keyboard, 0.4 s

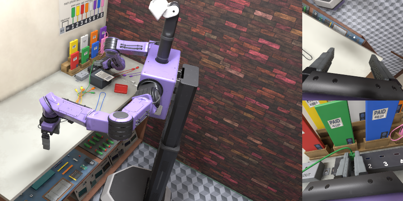R -196 1153 1910, -81 37 45, 48 0 88, 15. L -271 1016 964, 0 100 0, -16 0 -99, 94. Base. Camera 1215, 11 59 80, 98 -18 0

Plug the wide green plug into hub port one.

R> f10 x15
